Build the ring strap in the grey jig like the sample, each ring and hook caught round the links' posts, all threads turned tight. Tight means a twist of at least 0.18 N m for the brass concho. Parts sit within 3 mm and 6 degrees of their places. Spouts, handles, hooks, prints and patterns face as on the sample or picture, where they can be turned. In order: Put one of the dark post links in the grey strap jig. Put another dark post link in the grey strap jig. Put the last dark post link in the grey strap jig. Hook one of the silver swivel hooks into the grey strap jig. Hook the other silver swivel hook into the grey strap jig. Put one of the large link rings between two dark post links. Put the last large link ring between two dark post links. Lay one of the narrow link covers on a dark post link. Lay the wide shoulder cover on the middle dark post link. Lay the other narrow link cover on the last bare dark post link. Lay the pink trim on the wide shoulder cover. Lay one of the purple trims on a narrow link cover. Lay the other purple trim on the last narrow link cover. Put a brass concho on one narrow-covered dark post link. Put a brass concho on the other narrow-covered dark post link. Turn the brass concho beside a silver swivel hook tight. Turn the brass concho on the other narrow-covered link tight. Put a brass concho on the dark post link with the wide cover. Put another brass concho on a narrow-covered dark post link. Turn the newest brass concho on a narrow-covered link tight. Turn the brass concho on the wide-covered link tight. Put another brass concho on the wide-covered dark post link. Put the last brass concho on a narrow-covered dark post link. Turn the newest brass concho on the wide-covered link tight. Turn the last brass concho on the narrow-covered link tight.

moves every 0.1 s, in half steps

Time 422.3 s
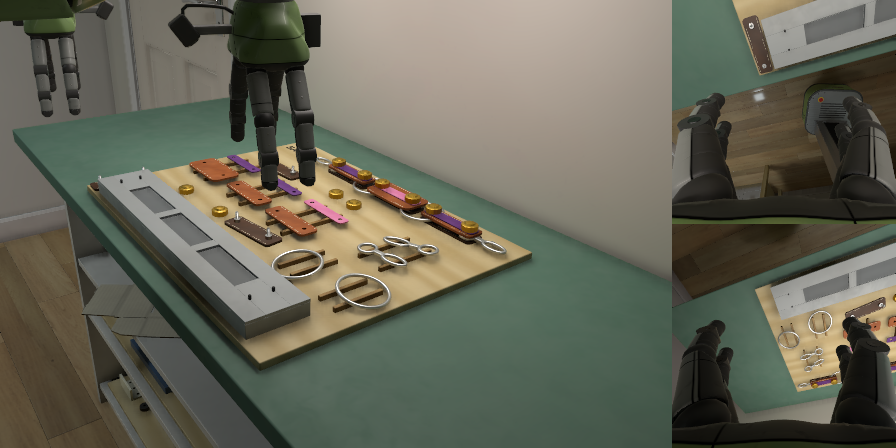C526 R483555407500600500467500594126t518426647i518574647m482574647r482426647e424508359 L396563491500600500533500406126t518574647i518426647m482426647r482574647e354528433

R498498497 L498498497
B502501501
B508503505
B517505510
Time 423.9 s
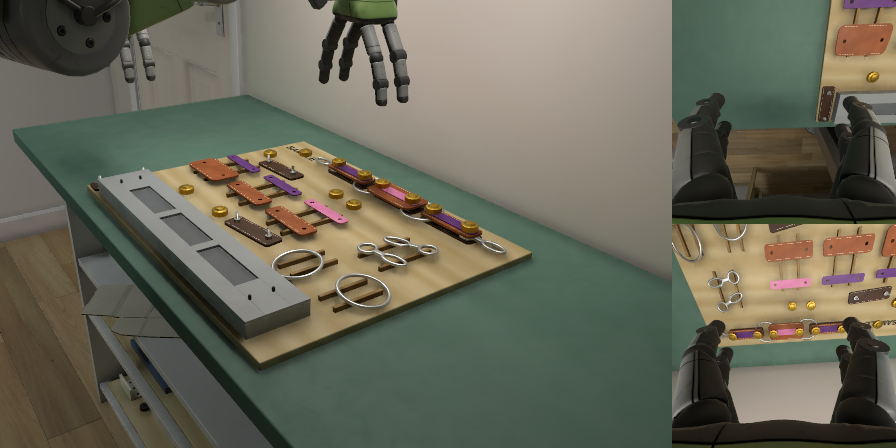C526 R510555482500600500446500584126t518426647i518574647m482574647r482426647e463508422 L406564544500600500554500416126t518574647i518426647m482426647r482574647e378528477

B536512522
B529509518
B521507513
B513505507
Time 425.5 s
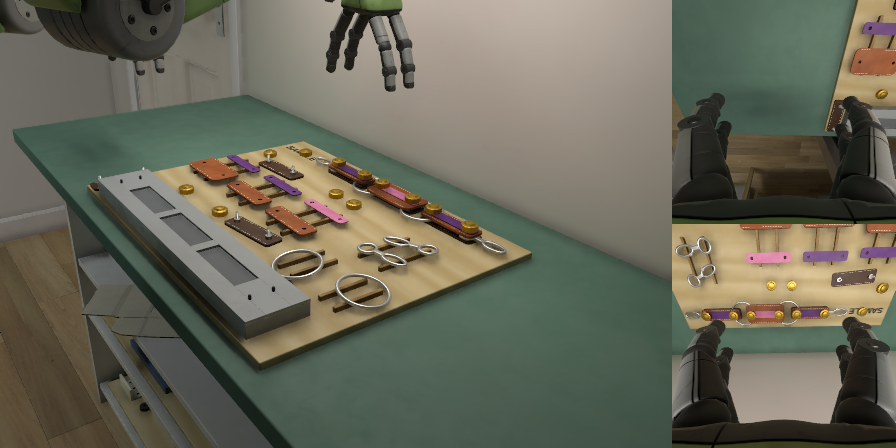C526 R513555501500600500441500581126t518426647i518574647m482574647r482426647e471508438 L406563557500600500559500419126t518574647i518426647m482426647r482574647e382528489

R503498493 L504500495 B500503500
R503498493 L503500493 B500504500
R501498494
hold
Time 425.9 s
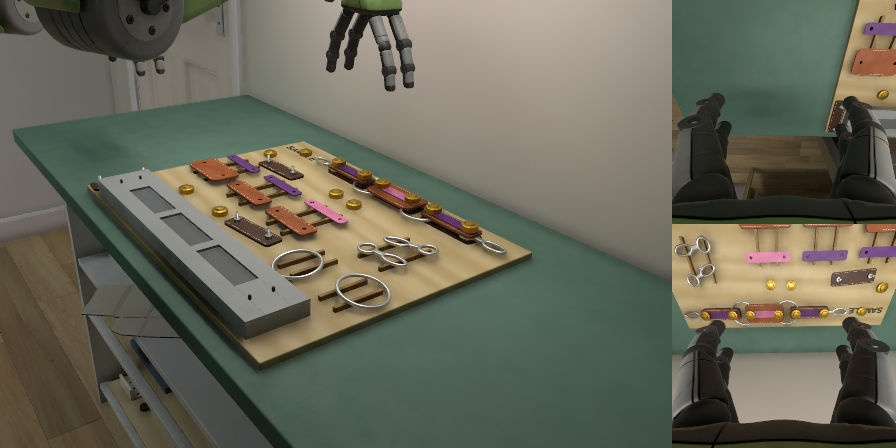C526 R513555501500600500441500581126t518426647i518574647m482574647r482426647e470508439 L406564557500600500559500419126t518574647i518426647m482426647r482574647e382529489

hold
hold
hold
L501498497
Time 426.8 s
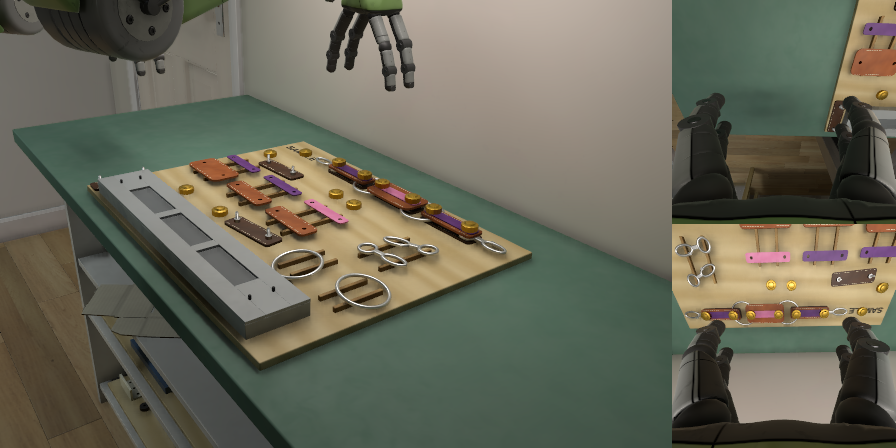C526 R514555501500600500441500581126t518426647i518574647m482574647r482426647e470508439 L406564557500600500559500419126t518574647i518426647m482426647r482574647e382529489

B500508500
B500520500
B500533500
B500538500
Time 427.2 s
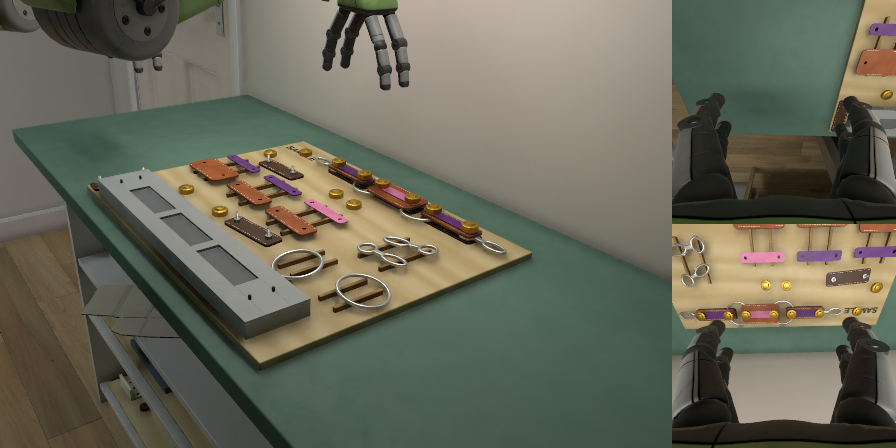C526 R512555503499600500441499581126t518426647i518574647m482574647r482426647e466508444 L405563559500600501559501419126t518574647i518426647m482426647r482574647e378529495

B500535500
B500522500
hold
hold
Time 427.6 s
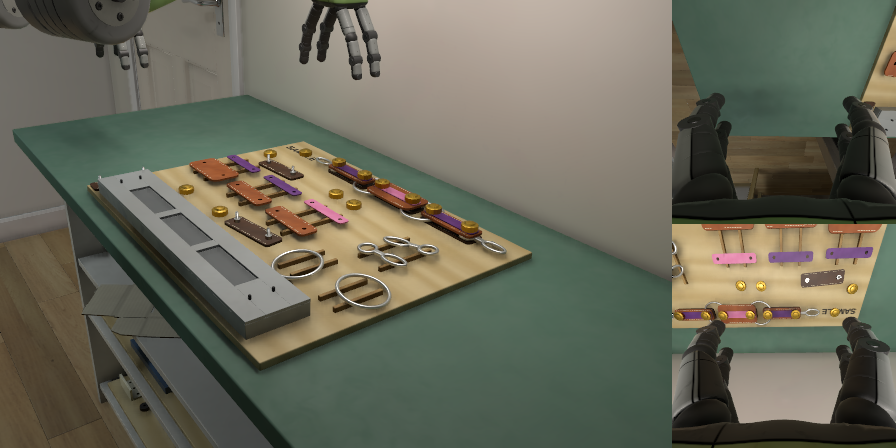C526 R502555517501600499441501581126t518426647i518574647m482574647r482426647e460508453 L395565573501600499559499419126t518574647i518426647m482426647r482574647e372528503

hold
hold
hold
hold
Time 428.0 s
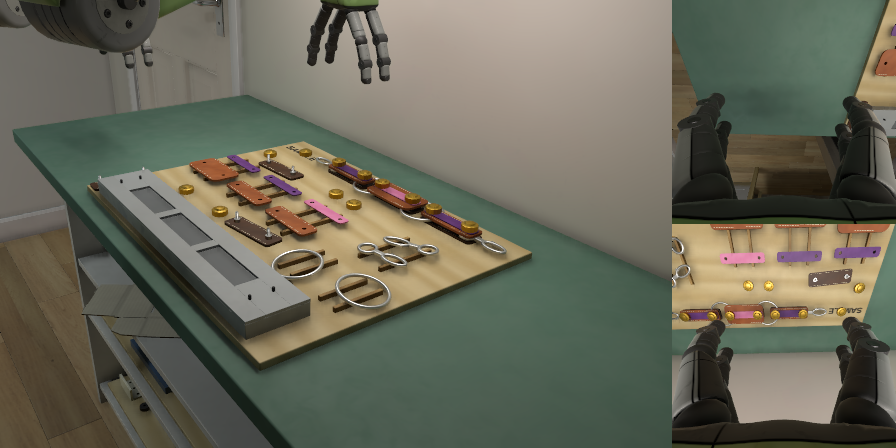C526 R505555512500600500442499581126t518426647i518574647m482574647r482426647e461508452 L398563569500600500559501419126t518574647i518426647m482426647r482574647e372529502

hold
hold
hold
hold
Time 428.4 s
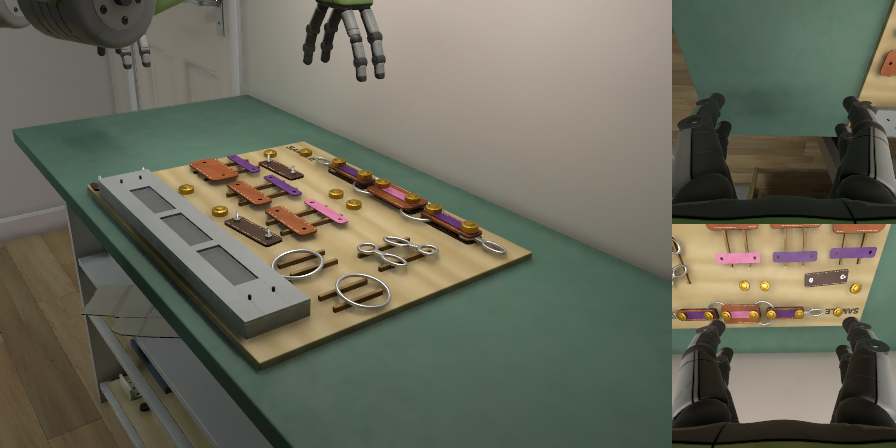C526 R503555515500600500441500581126t518426647i518574647m482574647r482426647e461508452 L396564571500600500559500419126t518574647i518426647m482426647r482574647e372529502

R498500494500498500500t500503500i500497500m500497500r500502500 L501498494t500497500i500503500m500503500r500497500
R494502495500494500500t500508500i500492500m500492500r500508500 L501502497500502500500t500492500i500509500m500509500r500491500
R487508487500488500500t500512500i500488500m500488500r500512500 L505508494500508500500t500488500i500512500m500512500r500488500
R484514477500482500500t500510500i500489500m500489500r500511500 L513514487500512500500t500490500i500511500m500511500r500489500
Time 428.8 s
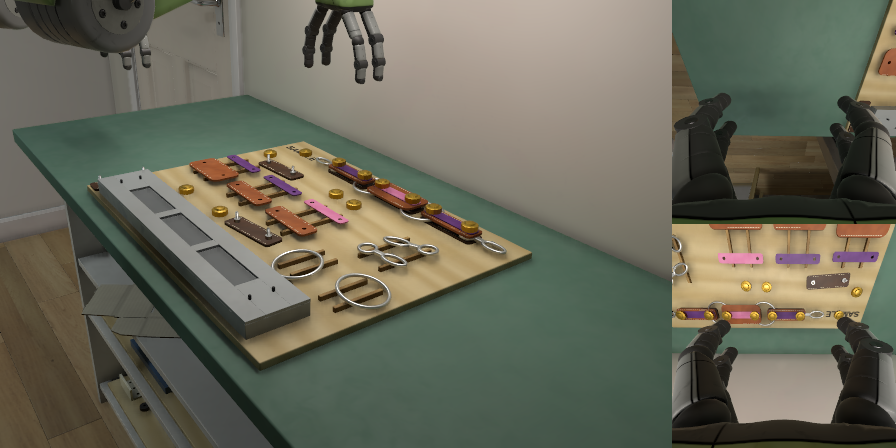C526 R503555513500600500438500578115t518434647i518565647m482565647r482434647e460509451 L397564570500600500557500418115t518566647i518435647m482435647r482565647e372529502

R484518470500476500500t500508500i500489500m500489500r500511500 L523520474498518501500t500492500i500511500m500511500r500489500
R482518466500472500500t500506500i500489500m500489500r500511500 L532524466499522503500t500494500i500504500m500504500r500496500
R482520466500472500500t500505500i500489500m500489500r500511500 L540526460499526503500t500495500i500504500m500504500r500496500
R480522468500472500500t500506500i500489500m500489500r500511500 L544530455498528501500t500502500i500506500m500506500r500494500
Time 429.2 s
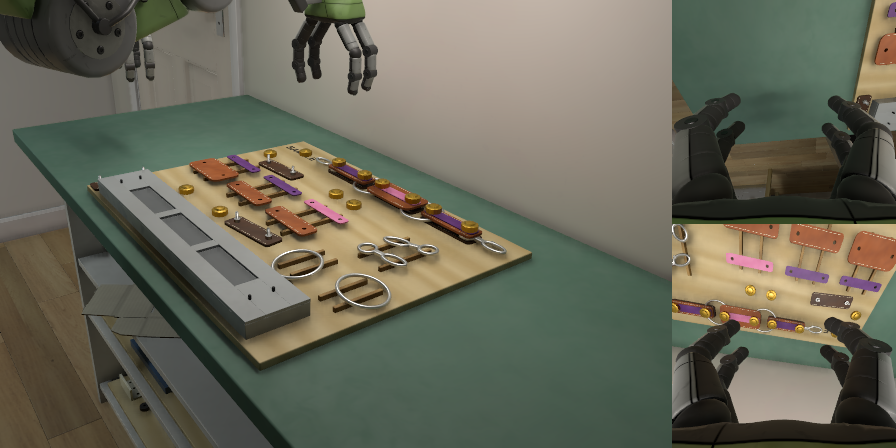C526 R500559508500600500426500567094t518443647i518553647m482553647r482446647e456514446 L402569565498600500546500411097t518557647i518443647m482443647r482557647e374533499

R480522470500472500500t500507500i500489500m500489500r500511500 L545530452498528501500t500489501i500527499m500527499r500473499
R480520470500472500500t500508500i500489500m500489500r500511500 L545532449499526503500t500499500i500501500m500501500r500499500
R481520469500474500500t500508500i500489500m500489500r500511500 L547532448499526503500t500491500i500507500m500507500r500493500
R480522468498474501500t500509500i500488500m500488500r500512500 L546532447499528503500t500503499i500487500m500487500r500513500
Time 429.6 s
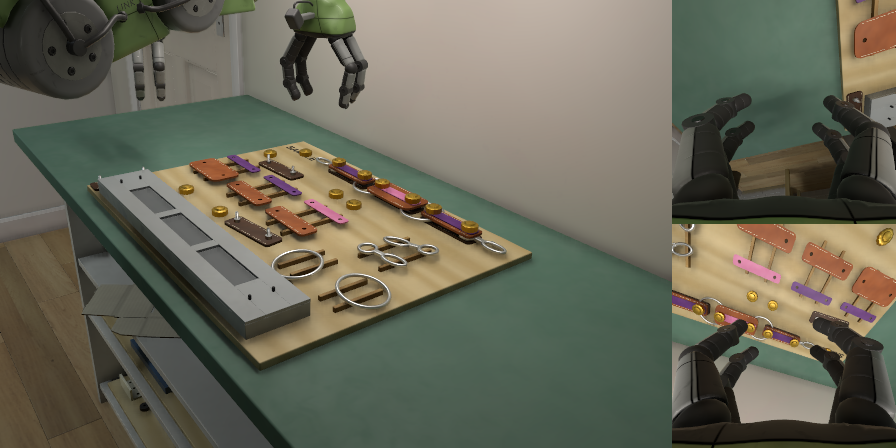C526 R496564502501600500414500551072t518452647i518540647m482540647r482459647e452519440 L412576556496600499528500404080t518552648i518455647m482455647r482544647e375538494

R480522468498472501500t500509500i500488500m500488500r500512500 L544530448499528503500i500492499m500492499r500508499
R480520468500472500500t500509500i500487500m500487500r500513500 L544530448499528503500
R481520469500472500500t500512499i500494499m500494499r500506499 L541530447499528503500
R481520469500472500500t500512499i500494499m500494499r500506499 L540530446498526501500
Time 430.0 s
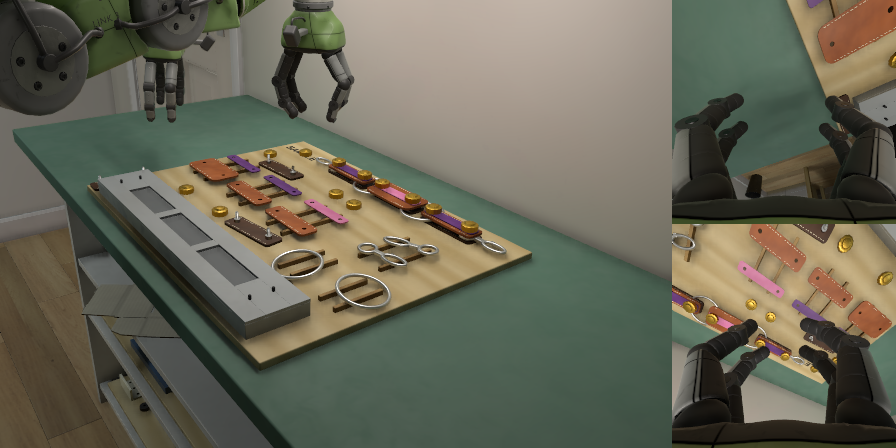C526 R492568496501600500406500533046t518463647i518526647m482526647r482474647e448523433 L422582545493600500508501400090t518554647i518447647m482447647r482553647e376542489

R481522469500472500500t500512500r500504500 L534528447498526501500
R480522470500472500500t500503500i500493499m500493499r500507499 L528528449499528503500
R480520470498474501500t500513496i500476492m500476492r500524492 L516522453501528502500
R480520468498474501500t500503500i500500501m500500501r500501500 L504518456500528500500e485506479
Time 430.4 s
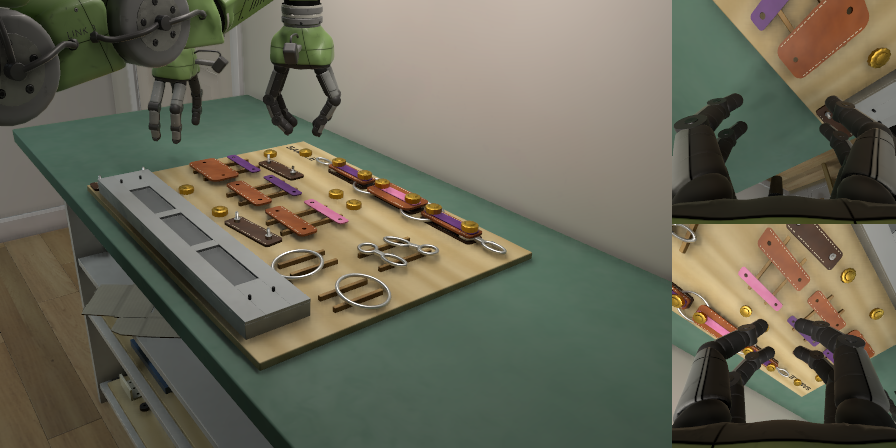C526 R488573490501600500401500513028t518475646i518520646m482520646r482480646e444526428 L428588535491600501488500401091t518554647i518446646m482446646r482554646e376546485

R480520468500472500500t500510498i500491497m500491497r500509497e483528475 L494510463500526500500e480498478
R480522470500472500500t500497502i500512504m500512504r500488504e483534475 L484504470500526500500
R480524470500472500500i500508502m500508502e484532477 L477502474500526500500
R481520469500472500500e483526475 L472498478500528500500
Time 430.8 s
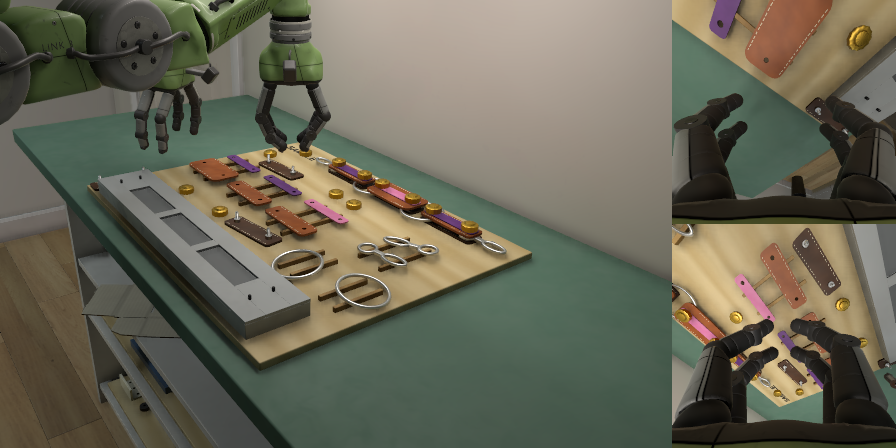C526 R484578484500600501400500491021t518480646i518518646m482518646r482482646e440531422 L426591527492600503467501406091t518554647i518446646m482446646r482554646e371546480

R480522468500472500500 L470498477500528500500
R480520470500474500500 L470498477500528500500
R480520470500474500500 L470500477498528501500
R480522470498472501500 L467500477498526501500
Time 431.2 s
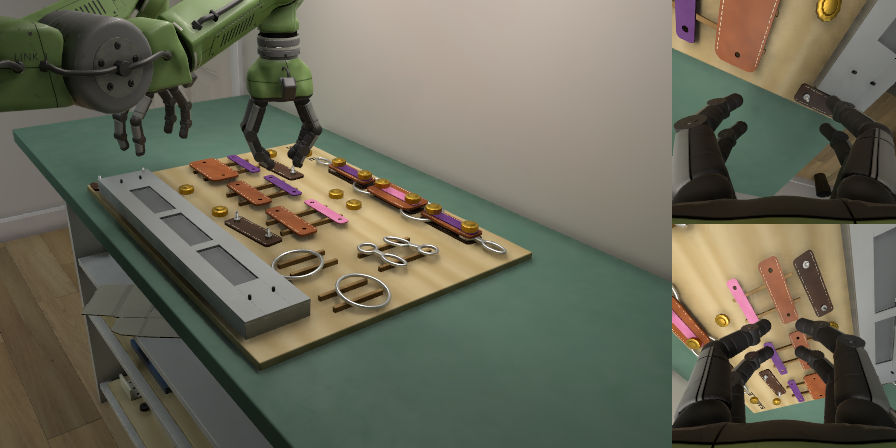C526 R481582478500600501403501474026t518479647i518521646m482521646r482479647e436535416 L421590524493600505450501413091t518554647i518446646m482446646r482554646e364545475

R480522470498472501500 L467500477500526500500
R480520470500472500500 L467502477500528500500
R481522469500472500500 L466506475500528500500
R481520469500472500500 L466508475501526502500
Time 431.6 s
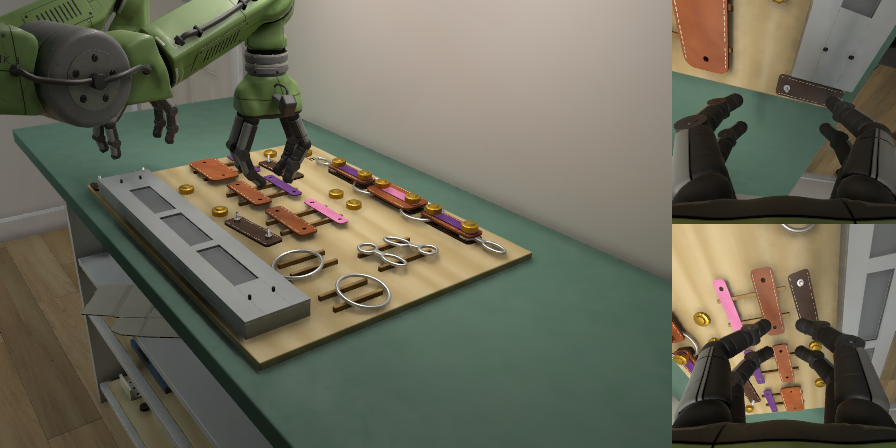C526 R476587471500600500412500453026t518479647i518521646m482521646r482479647e431537410 L414591518494600506432501426091t518554647i518446646m482446646r482554646e357545470

R480522470500472500500 L470510477501526502500
R480524470500474500500 L475510481500524500500
R481526472500476500500 L480512485498520501500
R484524477500478500500 L485510489498514501500
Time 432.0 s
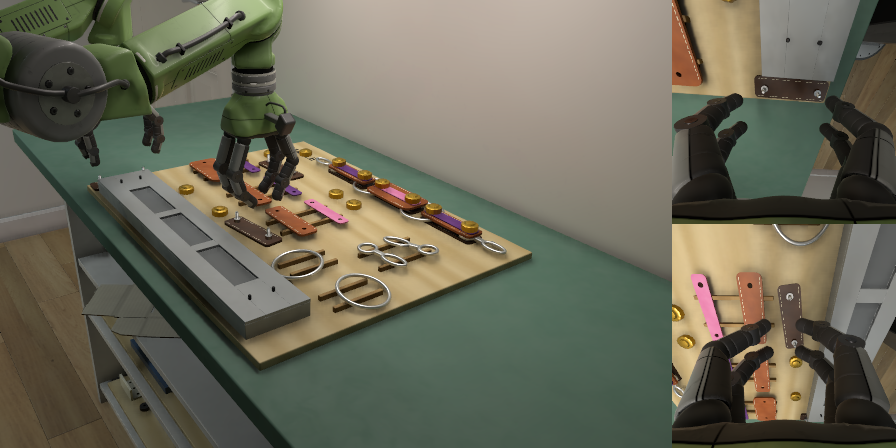C526 R472592465500600501422500437026t518479647i518521646m482521646r482479647e427539404 L408593514495600507421500439091t518554647i518446646m482446646r482554646e350545465

R489518484500484500500 L490506492500510500500
R493512490500490500500
hold
L500500500
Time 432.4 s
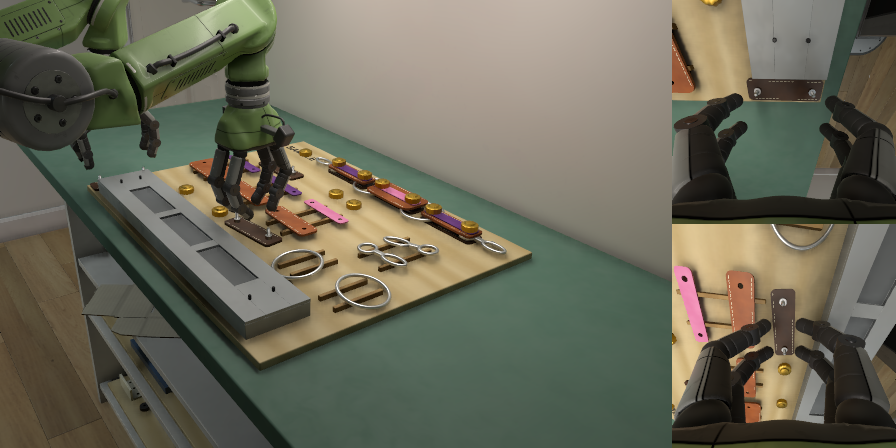C526 R471595463500600501428500431026t518479647i518521646m482521646r482479647e425540401 L407594513495600507418500443091t518554647i518446646m482446646r482554646e349545464

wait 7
R499498498 L497498499
hold
hold
hold
R497500499 L496502498
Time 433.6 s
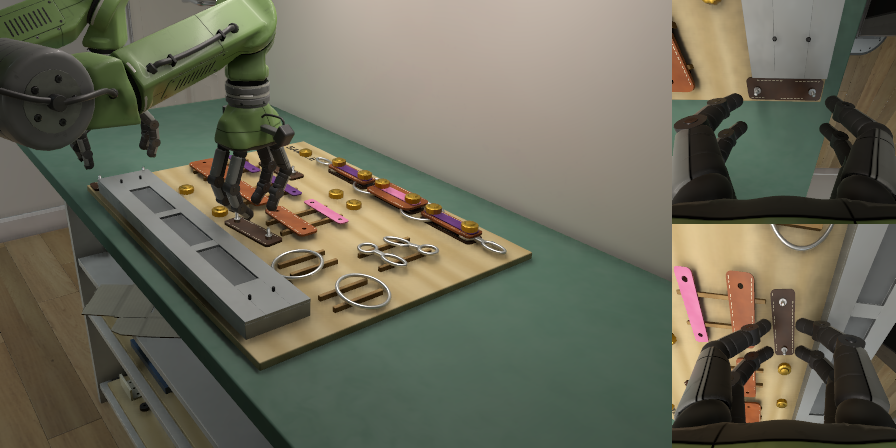C526 R471595463500600501428500431026t518479647i518521646m482521646r482479647e425540401 L407594514495600507418500442091t518554647i518446646m482446646r482554646e349545464

L496506498
L496516498
R499498498 L497524499
L497530499
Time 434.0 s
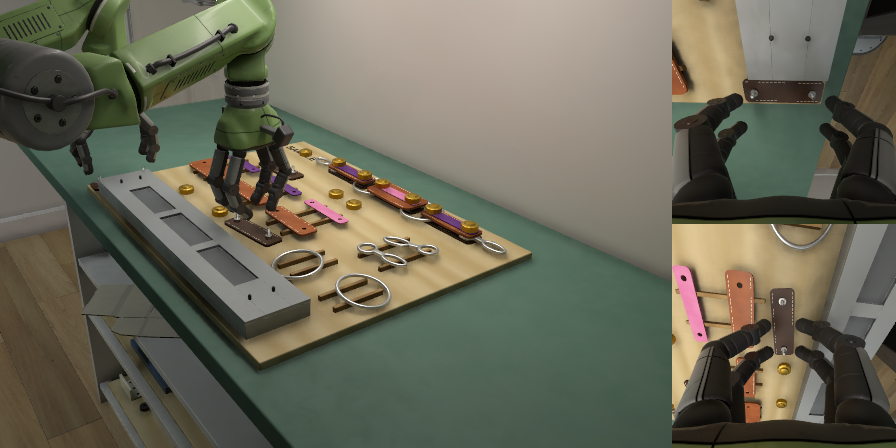C526 R471595463500600501428500431026t518479647i518521646m482521646r482479647e425540401 L406597513495600507418500442091t518554647i518446646m482446646r482554646e348547464

L497530499
L499520498
L499510498
L499504498
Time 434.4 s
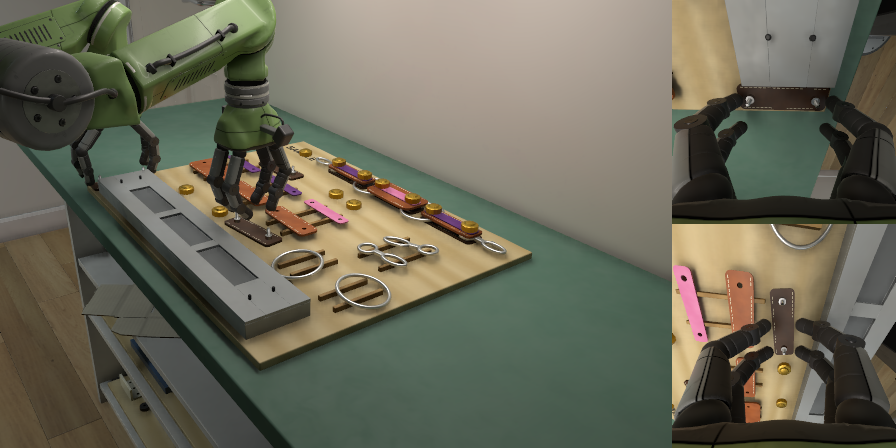C526 R471595463500600501428500431026t518479647i518521646m482521646r482479647e425540401 L406602514495600507418500442091t518554647i518446646m482446646r482554646e348549463

Lt500495500i500503500m500503500r500497500e507526503
Lt500496500e507526503
Lt500493500i500509501m500509501r500491501
Lt500501500i500501500m500501500r500499500
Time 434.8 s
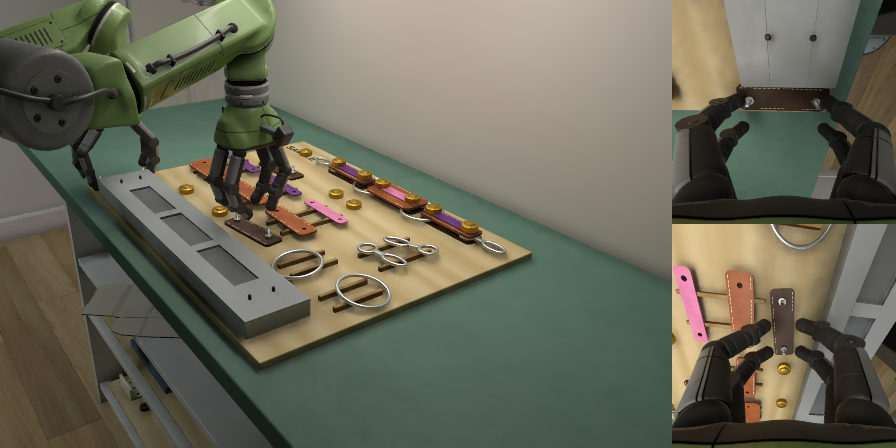C526 R471595463500600501428500431026t518479647i518521646m482521646r482479647e425540401 L406602514495600507418500442085t518550647i518449646m482449646r482551646e348552463

Lt500499500i500506500m500506500r500494500
Lt500496500i500509500m500508500r500493500
hold
Lt500493500i500510500m500508500r500492500
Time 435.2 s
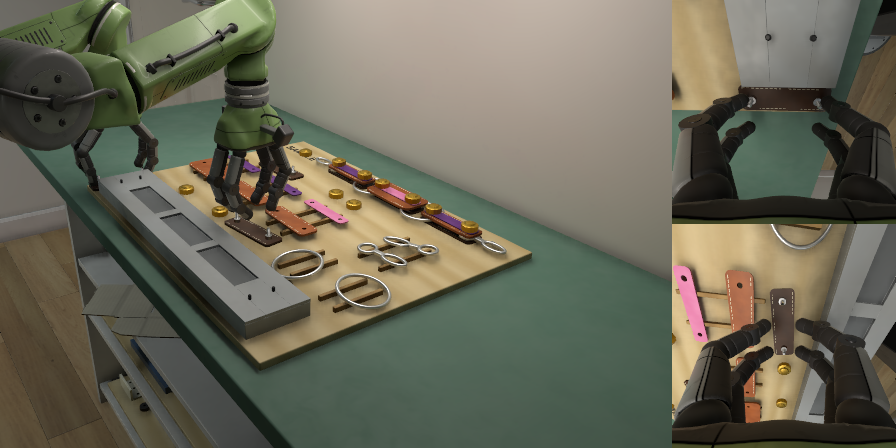C526 R471595463500600501428500431026t518479647i518521646m482521646r482479647e425540401 L406602514495600507418500442079t518548647i518453647m482458647r482543647e348551463

Lt500492500i500511500m500506500r500493500
Lt500493500i500509500m500503500r500496500
Lt500495500i500507500m500499500r500501500
Lt500496500i500506500m500497500r500503500
Lt500497500i500505500m500496500r500504500
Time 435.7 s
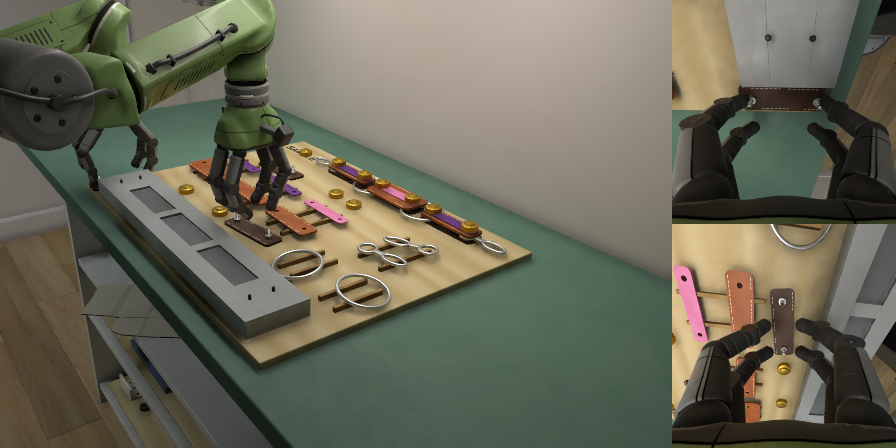C526 R471595463500600501428500431026t518479647i518521646m482521646r482479647e425540401 L406602513495600507418500442077t518547647i518454647m482462647r482538647e348551463

L500500500i500504500
L504500502500502500500t500498500m500497500r500503500
L512500506i500504500
L518500512500504500500i500503500m500498500r500502500
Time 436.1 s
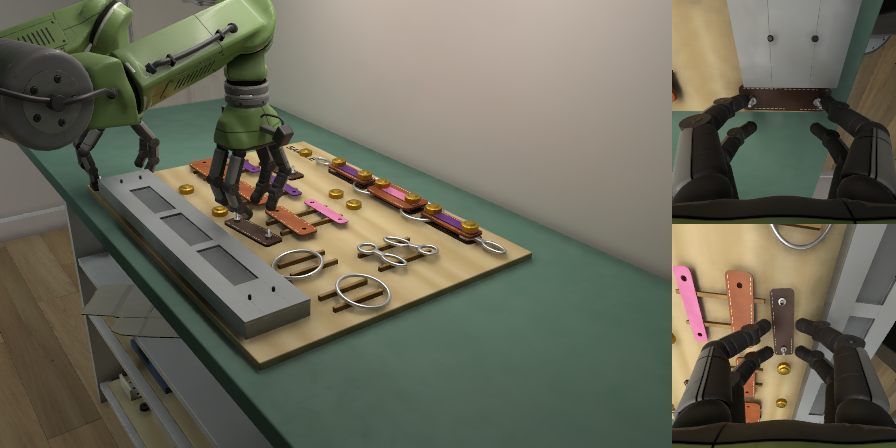C526 R471595463500600501428500431026t518479647i518521646m482521646r482479647e425540401 L407602514495600507418500443078t518548647i518454647m482458647r482542647e349552464

L525500515500506500500
L527500515500506500500i500502500
L527500515500506500500r500501500
L526500513500506500500m500499500
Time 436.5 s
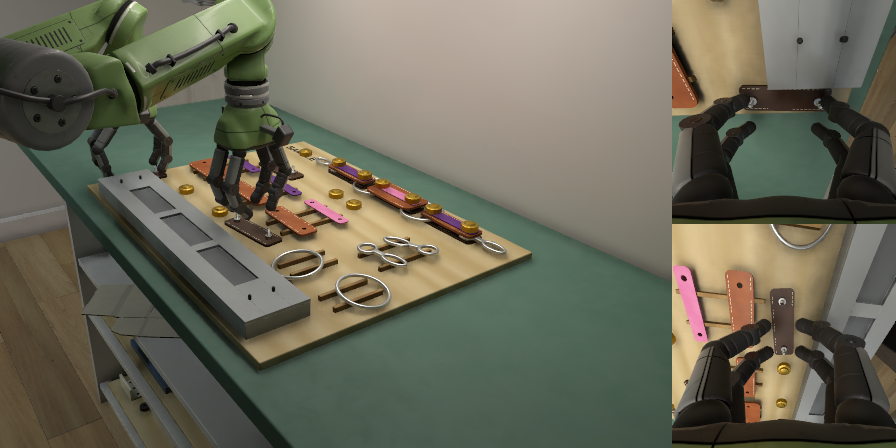C526 R471595463500600501428500431026t518479647i518521646m482521646r482479647e425540401 L412602517495600507415500447078t518548647i518454647m482457647r482543647e354552468

L526500513500506500500
L526500513502506499500
L525500515
L521500512500504500500
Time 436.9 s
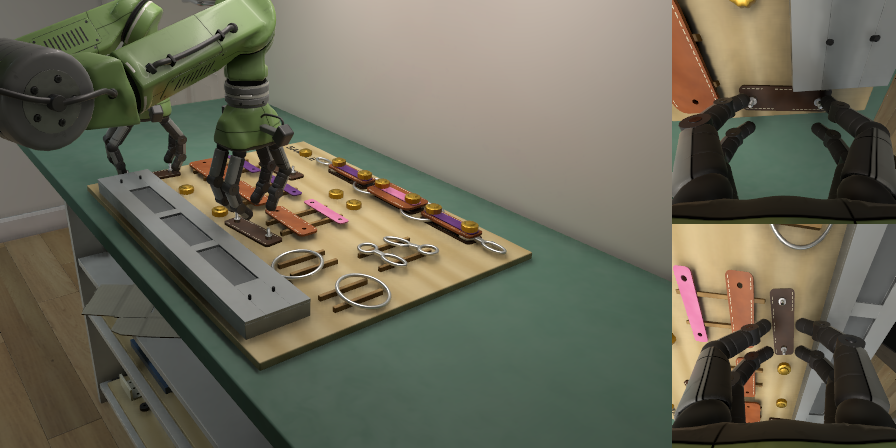C526 R471595463500600501428500431026t518479647i518521646m482521646r482479647e425540401 L418602520495600508413500450078t518548647i518454646m482457647r482543647e359553472

L516500509
L508500504500502500500t500498500
Lt500499500i500501500
Lt500501500i500499500
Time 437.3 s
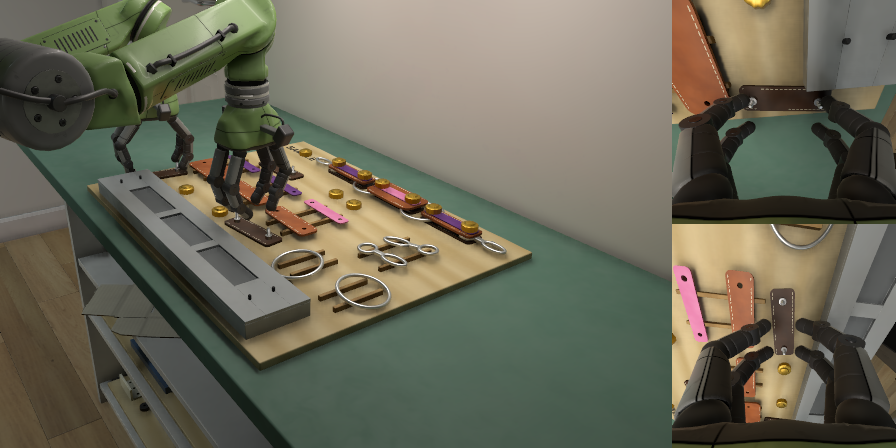C526 R471595463500600501428500431026t518479647i518521646m482521646r482479647e425540401 L420602522495600507413499451079t518549647i518454646m482457647r482543647e361553473

Lt500501500i500498500m500498500r500502500
Lt500502500i500498500m500497500r500503500
Lt500503500i500497500m500496500r500504500
Lt500506500i500494500m500492500r500508500
Li500492500m500492500r500508500
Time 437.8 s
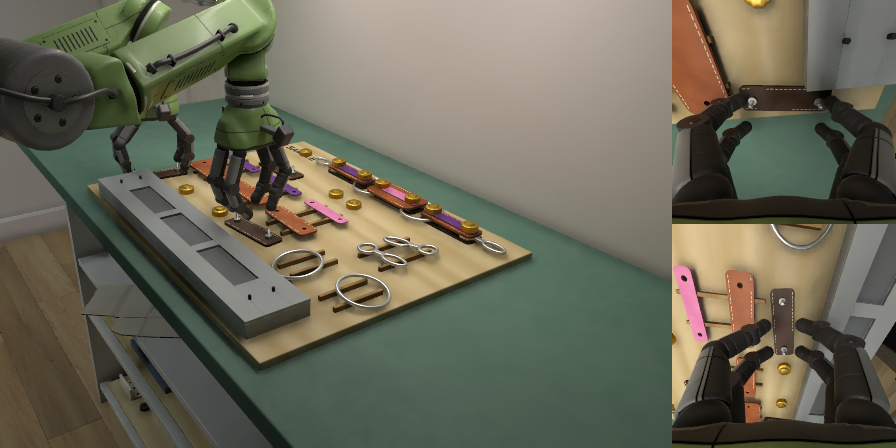C526 R471595463500600501428500431026t518479647i518521646m482521646r482479647e425540401 L420602522495600507413499451089t518554647i518449647m482450647r482549647e361553473

Lt500502500i500492500
Li500498500
Lt500499500
Li500502500
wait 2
L499498498
